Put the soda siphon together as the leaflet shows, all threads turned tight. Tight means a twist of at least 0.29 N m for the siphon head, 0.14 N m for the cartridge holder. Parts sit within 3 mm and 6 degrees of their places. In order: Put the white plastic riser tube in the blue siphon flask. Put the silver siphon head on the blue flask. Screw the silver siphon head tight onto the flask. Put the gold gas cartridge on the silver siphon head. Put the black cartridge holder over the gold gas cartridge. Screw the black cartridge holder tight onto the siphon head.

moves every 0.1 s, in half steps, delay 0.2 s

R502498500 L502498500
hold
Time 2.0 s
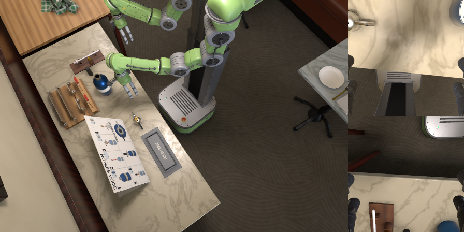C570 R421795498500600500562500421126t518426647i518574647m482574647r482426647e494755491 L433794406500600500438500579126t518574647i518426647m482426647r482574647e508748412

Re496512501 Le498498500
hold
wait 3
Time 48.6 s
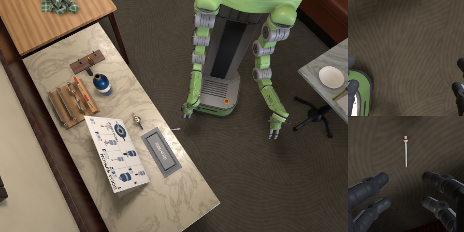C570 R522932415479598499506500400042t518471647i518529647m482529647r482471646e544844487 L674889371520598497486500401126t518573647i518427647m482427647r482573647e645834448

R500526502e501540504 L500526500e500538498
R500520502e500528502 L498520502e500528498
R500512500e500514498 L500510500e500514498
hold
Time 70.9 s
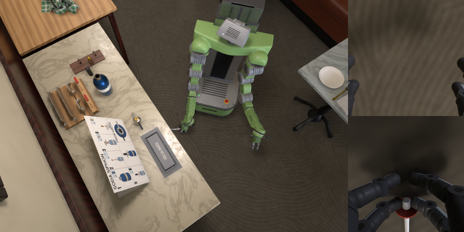C570 R520999415479598499506500400013t518484644i518513645m482513646r482488646e542936480 L674980371520598497486500401126t518573647i518427647m482427647r482573647e646926448

Rt500508498i500490496m500487494
hold
Rt500501500i500499500m500491496r500509496
Rt500494503i500508504m500499500r500501500
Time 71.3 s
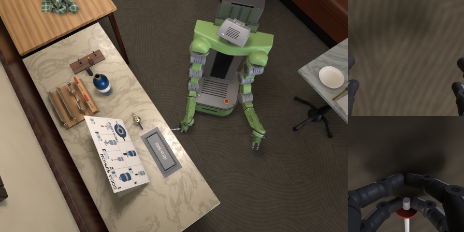C570 R520999415479598499506500400000t518492643i518505642m482512645r482489645e542936480 L674980371520598497486500401126t518573647i518427647m482427647r482573647e646926448

hold
Rt500497502i500504502m500497499r500503499
Rt500505498i500494497m500490496r500509496
Rt500509496i500488494m500487494r500513494
Ri500490495m500487494
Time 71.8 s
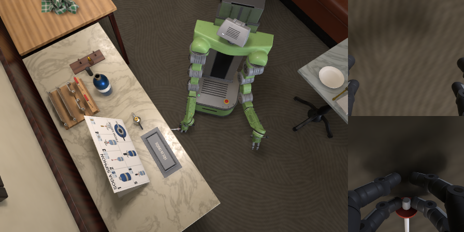C570 R520999415479598499506500400008t518487645i518511645m482512646r482488646e542936480 L674980371520598497486500401126t518573647i518427647m482427647r482573647e646926448

Rt500504499i500494498
Rt500498502i500503502m500496499r500504499
Rt500495502i500507503m500499500r500501500
Rm500499500r500501500
Rt500501499i500499499m500494497r500506497
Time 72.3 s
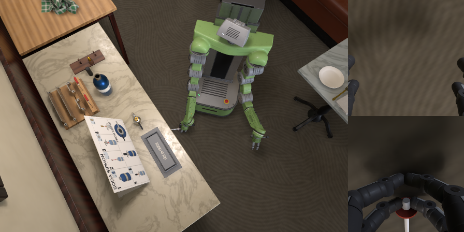C570 R520999415479598499506500400000t518491644i518506643m482512645r482488645e542936480 L674980371520598497486500401126t518573647i518427647m482427647r482573647e646926448

Rt500507497i500490496m500488495r500513495
Rt500508497i500489495m500487494r500513494
Ri500493497
Rt500498501i500502501m500496498r500504498
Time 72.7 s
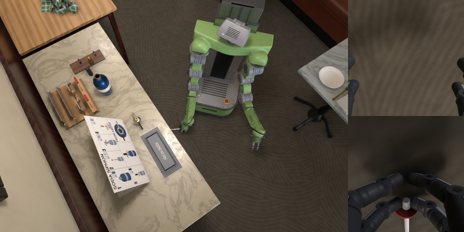C570 R520999415479598499506500400000t518491644i518507643m482512645r482488645e542936480 L674980371520598497486500401126t518573647i518427647m482427647r482573647e646926448

Rt500495502i500506503m500499500r500501500
Rt500496502m500499500r500501500
Rt500501500i500499500m500494498r500506498
Rt500507497i500491496m500487495r500513495
Rt500507497i500489495m500487494r500513494
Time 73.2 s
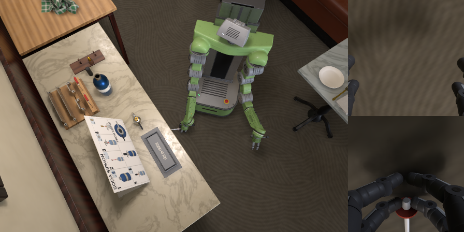C570 R520999415479598499506500400005t518488645i518509645m482513646r482487645e542936480 L674980371520598497486500401126t518573647i518427647m482427647r482573647e646926448

Ri500493497
Rt500498501i500502501m500496499r500504499
Rt500496502i500506502m500499500r500501500
Rm500499500r500501500
Rt500501499i500499499m500494497r500506497
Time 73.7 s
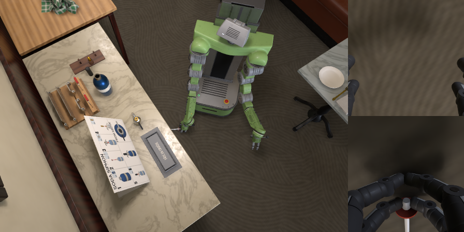C570 R520999415479598499506500400000t518492644i518505643m482512645r482488645e542936480 L674980371520598497486500401126t518573647i518427647m482427647r482573647e646926448

Rt500507497i500491496m500488495r500513495
Ri500490495m500487494r500513494
Ri500493497
Rt500498500i500502501m500495498r500504498
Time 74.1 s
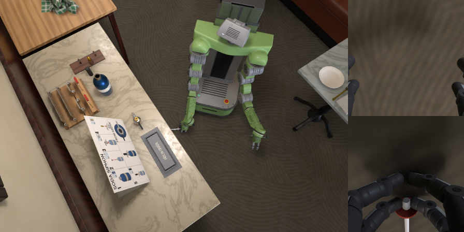C570 R520999415479598499506500400000t518492644i518505643m482512645r482488645e542936480 L674980371520598497486500401126t518573647i518427647m482427647r482573647e646926448

Rt500495502i500506503m500499500r500501500
Rr500501500
Rt500501500i500499500m500494498r500506498
Rt500507497i500491496m500488495r500513495
Ri500489495m500487494r500513494
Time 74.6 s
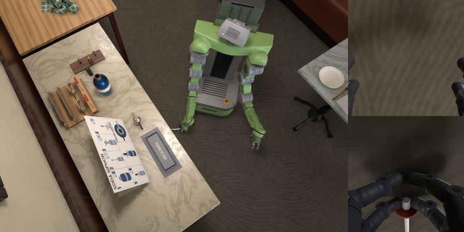C570 R520999415479598499506500400005t518489645i518509645m482512645r482487645e542936480 L674980371520598497486500401126t518573647i518427647m482427647r482573647e646926448

Rt500507497i500491496m500485494r500514494
Rt500500501i500500501m500494498r500506498
Rt500497502i500504502m500497500r500502500
hold
Rt501500500i500501500m500495499r500505499
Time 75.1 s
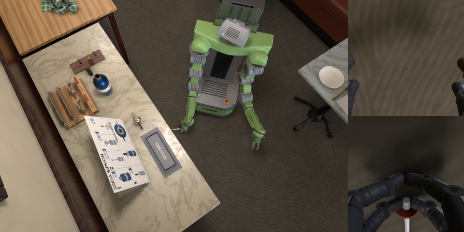C570 R520999415479598499506500400000t518492645i518505644m482512645r482488645e542936480 L674980371520598497486500401126t518573647i518427647m482427647r482573647e646926448

Rt500505497i500494497m500489495r500511495
Rt500508496i500489495m500485493r500515493
hold
Rt500500501i500500501m500494498r500506498
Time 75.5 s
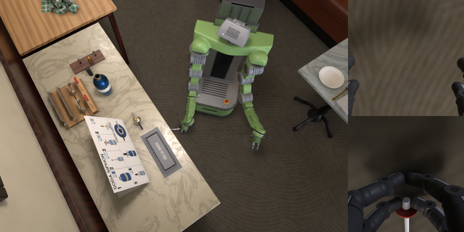C570 R520999415479598499506500400000t518493644i518505643m482511646r482488645e542936480 L674980371520598497486500401126t518573647i518427647m482427647r482573647e646926448

Rt500497502i500504502m500498500r500502500
Rm500498499
Rt500500499i500501500m500495498r500505498
Rt500505497i500493496m500489495r500511495
Rt500508496i500489494m500485493r500515493
Ri500491496m500485494
Rt500500501i500500501m500494498r500506498
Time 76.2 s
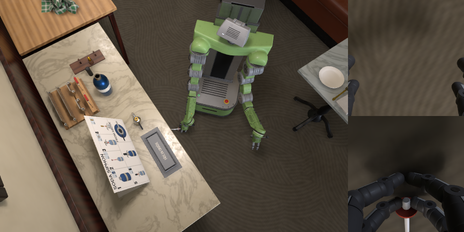C570 R520999415479598499506500400000t518492644i518506644m482512646r482488646e542936480 L674980371520598497486500401126t518573647i518427647m482427647r482573647e646926448

Rt500497502i500504502m500498500r500502500
Rt500497501
Rt500499500i500502500m500497499r500504499
Rt500504498i500494497m500490496r500510496
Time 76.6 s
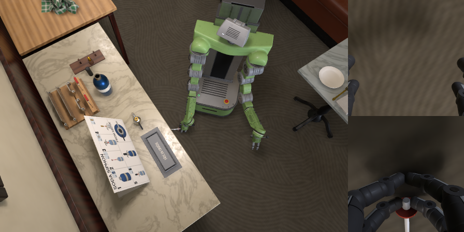C570 R520999415479598499506500400000t518492645i518506644m482512646r482488646e542936480 L674980371520598497486500401126t518573647i518427647m482427647r482573647e646926448

Rt500508496i500489494m500485493r500515493
Rt500507497i500490495
Rt500501500i500498500m500492497r500508497
Rt500497501i500504502m500498499r500502499
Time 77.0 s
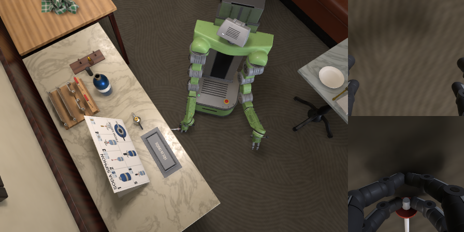C570 R520999415479598499506500400001t518490645i518507644m482512646r482487646e542936480 L674980371520598497486500401126t518573647i518427647m482427647r482573647e646926448

Rt500497501
Rr500503499
Rt500504499i500495498m500491497r500510497
Rt500508497i500489495m500485494r500515494
hold
Rt500502499i500497499m500491496r500509496
Rt500497501i500504502m500498499r500502499
Rt500496501
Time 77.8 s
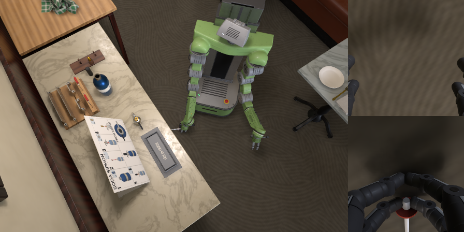C570 R520999415479598499506500400000t518492644i518505644m482512646r482488646e542936480 L674980371520598497486500401126t518573647i518427647m482427647r482573647e646926448

Rt500498501r500503499
Rt500504499i500495498m500491497r500510497
Rt500508497i500489495m500485494r500515494
hold
Rt500502498i500497498m500490496r500509496
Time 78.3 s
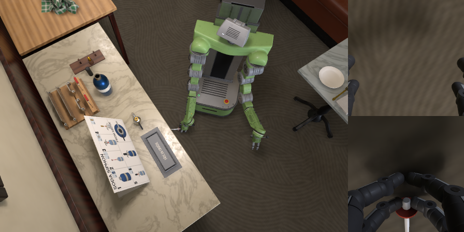C570 R520999415479598499506500400000t518493645i518505644m482512646r482489646e542936480 L674980371520598497486500401126t518573647i518427647m482427647r482573647e646926448

Rt500497501i500504501m500498499r500502499
Rt500497501
Rr500503499
Rt500503498i500495498m500491496r500510496
Rt500508496i500489495m500485493r500515493
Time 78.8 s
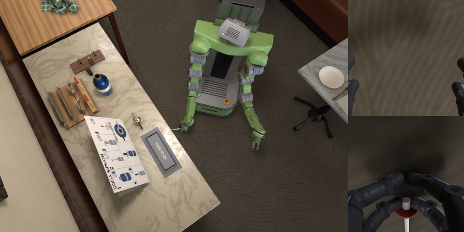C570 R520999415479598499506500400002t518490645i518508644m482512646r482488646e542936480 L674980371520598497486500401126t518573647i518427647m482427647r482573647e646926448

Rm500485494
Rt500502500i500497499m500490497r500509497
Rt500497502i500504502m500498500r500502500
Rt500497501
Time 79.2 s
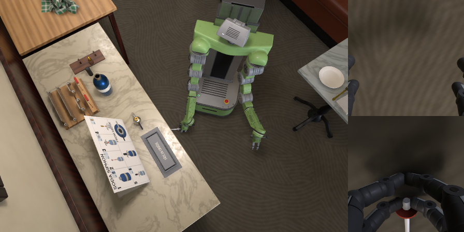C570 R520999415479598499506500400000t518492644i518505643m482512645r482489645e542936480 L674980371520598497486500401126t518573647i518427647m482427647r482573647e646926448

Rm500497499r500503499
Rt500499500i500503501m500498499r500502499
Rt500498501i500504501m500499500r500501500
Rt500497502i500505502m500501501r500499501
Rt500497501
hold
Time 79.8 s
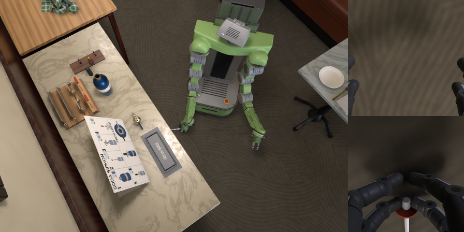C570 R520999415479598499506500400006t518489646i518510645m482513646r482487646e542936480 L674980371520598497486500401126t518573647i518427647m482427647r482573647e646926448

hold
R498498500501500487500i500502501
R496496501501500475500t500502501i500500501m500498500r500503500
R498496498500500482500t500506498i500491496m500490496r500511496
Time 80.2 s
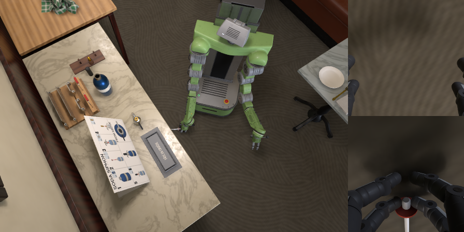C570 R520999415480598499506500400009t518487646i518512646m482514647r482486647e542935480 L674980371520598497486500401126t518573647i518427647m482427647r482573647e646926448

Rt500513495i500480491m500480491r500520491
Rt500500501i500501500m500499499r500501499
Rt500496502i500506503m500499500
hold
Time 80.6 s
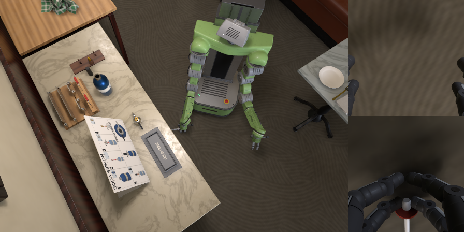C570 R520999415491600500506500400000t518492645i518505644m482512646r482489647e541935480 L674980371520598497486500401126t518573647i518427647m482427647r482573647e646926448

Rm500498500r500502500
Rm500498500
hold
Rm500497500r500503499
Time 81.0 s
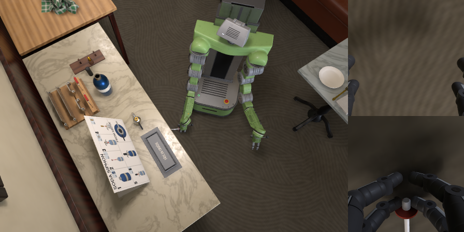C570 R520999415491600500506500400006t518488647i518511647m482513647r482487647e541935480 L674980371520598497486500401126t518573647i518427647m482427647r482573647e646926448

Rt500501500i500499500
Rt500503499i500496499m500495498r500506498
Rt500506498i500492497m500490496r500510496
Rt500505498i500492497
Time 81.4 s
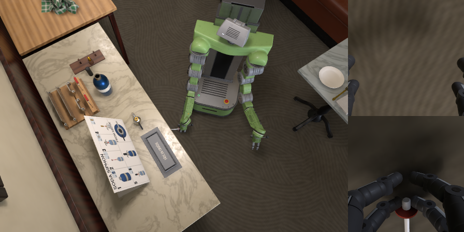C570 R520999415490600500506500400006t518489647i518510647m482512648r482487647e541935480 L674980371520598497486500401126t518573647i518427647m482427647r482573647e646926448

Rt500499501i500502501m500497499r500503499
hold
Rr500504499
Rm500496499r500505499
R500492500
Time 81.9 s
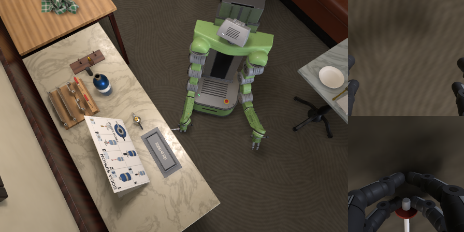C570 R520999415490600500506500400001t518491646i518508646m482512647r482487647e541935480 L674980371520598497486500401126t518573647i518427647m482427647r482573647e646926448

R500482500m500495499r500506499
R500464500m500494498r500506498
R500446500r500507498
R500430500m500493497
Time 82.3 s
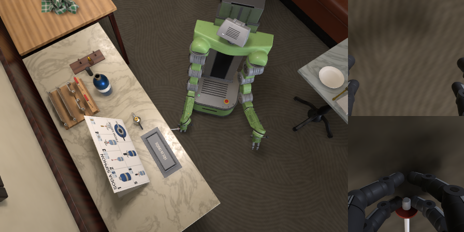C570 R520999415491600500506500400002t518491647i518509647m482512648r482488648e541936482 L674980371520598497486500401126t518573647i518427647m482427647r482573647e646926448

R498416502500498498500r500507497
R498406502500494500500m500492497r500508497
R500402502502488500500
R500402502502480500500m500492497r500508496
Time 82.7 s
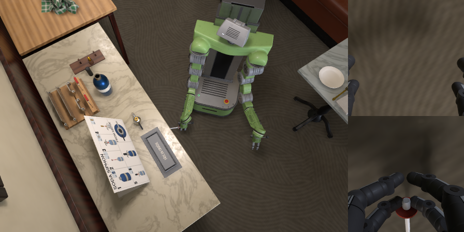C570 R520999415491600499507499400003t518491647i518509647m482512647r482488648e543936489 L674980371520598497486500401126t518573647i518427647m482427647r482573647e646926448

R499402504500472500500r500509496
R497410507500464500500m500491497
R497420507502456500500r500509496
R495434507502450502500m500490496r500510496
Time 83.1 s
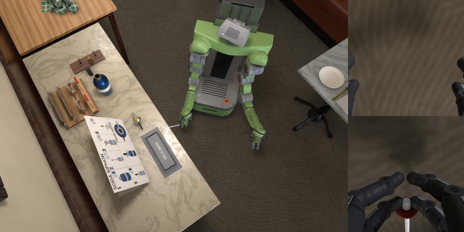C570 R520999415491600497520499402003t518491647i518509647m482512647r482488647e544936492 L674980371520598497486500401126t518573647i518427647m482427647r482573647e646926448

R493452508502444502500
R493472508502438500500
R492488508500434500500m500489496
R492496508500430500500r500511496
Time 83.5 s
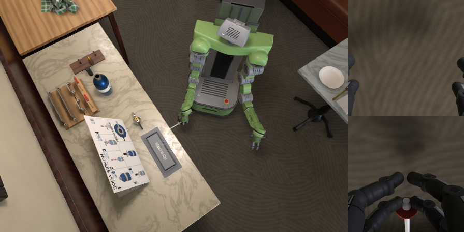C570 R519985417492600495554500416003t518491647i518509647m482512647r482489647e544935494 L674980371520598497486500401126t518573647i518427647m482427647r482573647e646926448

R490498508500426500500
R487498507500422500500m500488495r500512495
R487500505502420502500
R488498501506420501500
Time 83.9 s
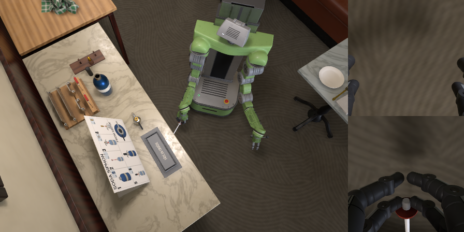C570 R518984418496600492588500453003t518491647i518509647m482511647r482488647e544934495 L674980371520598497486500401126t518573647i518427647m482427647r482573647e646926448

R487498497511420502500m500488495r500513495
R488494492517418504500m500487495
R492488490526416508500r500513494
R497476484530418514500r500514494
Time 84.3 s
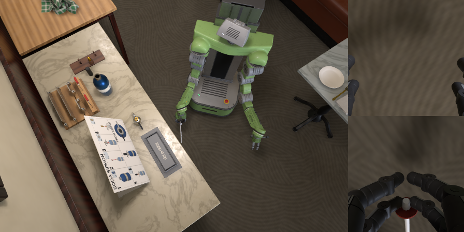C570 R515984419500600497598501518003t518491647i518509647m482511647r482488647e542933490 L674980371520598497486500401126t518573647i518427647m482427647r482573647e646926448

R500462480531420522500
R503446477531422530500m500486495
R507432474531424536500m500486494r500514494
R512420471526428543500r500515494
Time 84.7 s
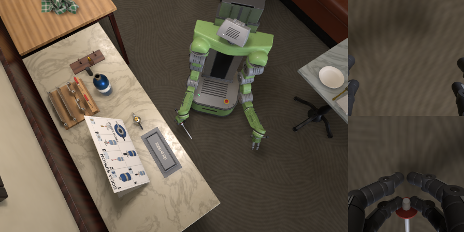C570 R513978416484597515571501571003t518491647i518509647m482511647r482489647e541927479 L674980371520598497486500401126t518573647i518427647m482427647r482573647e646926448

R514414470521432547500r500515493
R516408470515436550500m500485494
R518406469509440551500r500516493
R518406469505446550500
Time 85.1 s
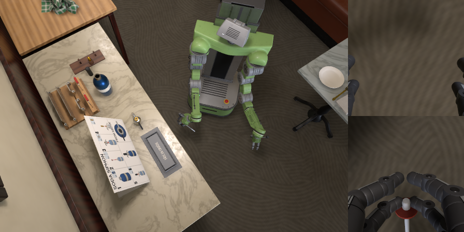C570 R515962410450585515531501595003t518491647i518509647m482511647r482489647e545922476 L674980371520598497486500401126t518573647i518427647m482427647r482573647e646926448

R516408470500452547500m500485493
R514414470495458542500m500484493r500516493
R512420471492464539500
R511430475491474533500r500517493
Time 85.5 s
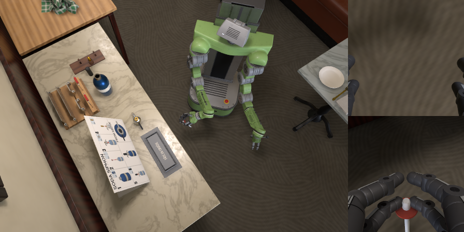C570 R518942403421561492490500600003t518491647i518509647m482511647r482489647e549920480 L674980371520598497486500401126t518573647i518427647m482427647r482573647e646926448

R509440477492482526500r500517492
R506454482494490518500m500484493
R504468489496496509500r500518492
R501482494497498505500m500483493
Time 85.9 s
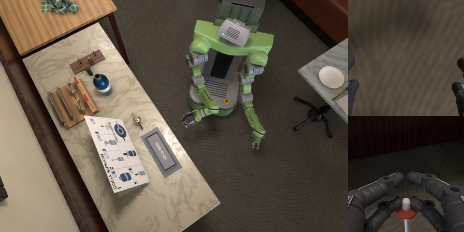C570 R520925396412539472469499595003t518491647i518509647m482511647r482489647e550920483 L674980371520598497486500401126t518573647i518427647m482427647r482573647e646926448

Rm500483492
hold
R498500502r500519492
Rm500482492
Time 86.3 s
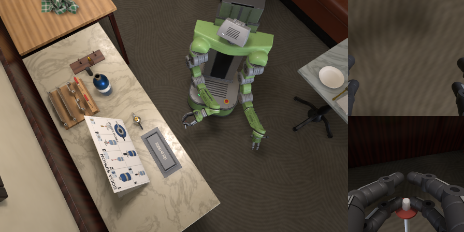C570 R521921394412536470468500595003t518491647i518509647m482511647r482489647e550920482 L674980371520598497486500401126t518573647i518427647m482427647r482573647e646926448

Rr500519491
hold
Rr500520491
R500494500 L500494500
R500486500e502492498 L500486500e500488500
R498480502e500482498 L500478500e500478500
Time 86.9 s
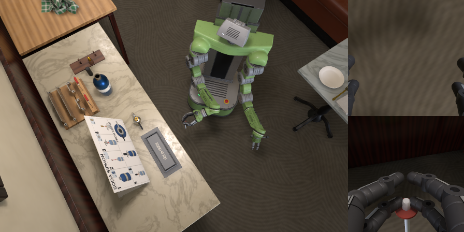C570 R521921394412536470468500595003t518491647i518509647m482511647r482489647e550920482 L674980371520598497486500401126t518573647i518427647m482427647r482573647e646926448

R498472502m500481491r500520490e500472500 L500470500e500470500
R500466502r500521490e500466500 L500464502e500466500
R500458500e502462498 L500458502e500462500
R500452500e502460498 L498452500e500460500
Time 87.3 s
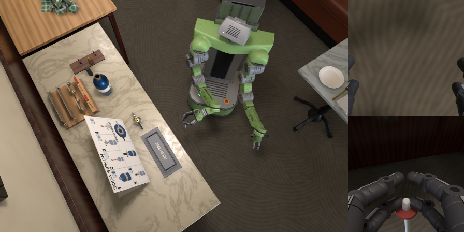C570 R521915394412536470468500595003t518491647i518509647m482511647r482489647e550914482 L674974371520598497486500401126t518573647i518427647m482427647r482573647e646920448

R498450502m500480491e502458498 L498450500e500460498
R498456502e500460498 L500456500e500460498
R500462502r500522490e500462500 L500460500e500460500
R500462500r500522489e500460500 L500460500e500460500
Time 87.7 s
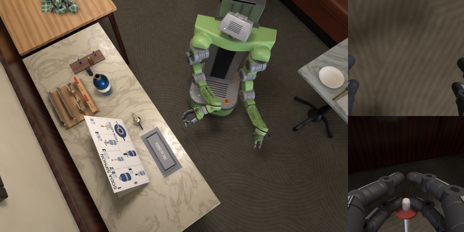C570 R521906394412536470468500595003t518491647i518509647m482511647r482489647e550908482 L674965371520598497486500401126t518573647i518427647m482427647r482573647e646914448

R500458500e500458498 L500458502e500460500
R498458502e500460498 L500456502e500460500
R500460502m500479490r500522489e500460500 L498460500e500460500
R500458502e500460498 L498458500e500460498
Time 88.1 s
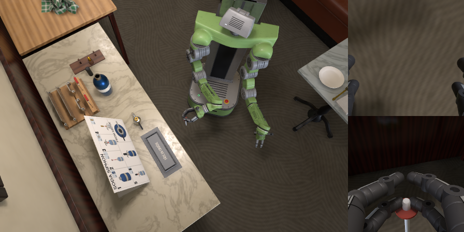C570 R521898394412536470468500595003t518491647i518509647m482511647r482489647e550899482 L674957371520598497486500401126t518573647i518427647m482427647r482573647e646905448

R500458500r500523489e500460498 L500458500e500460500
R498460500e500460498 L500458502e500460500
R498462502e500460500 L500460502e500460500
R498462502m500478490r500523488e500460500 L500460500e500460500
